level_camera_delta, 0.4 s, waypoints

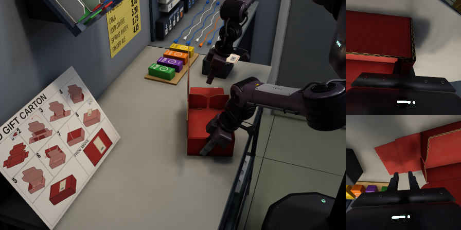R 139 792 1295, -30 95 6, -20 0 -98, 26. L 97 867 966, -51 86 2, -4 0 -100, 9. Base. Camera 891, 0 60 80, 100 1 0

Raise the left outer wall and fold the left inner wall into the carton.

R490500520495486482474 L501503501500501502491 B500500500
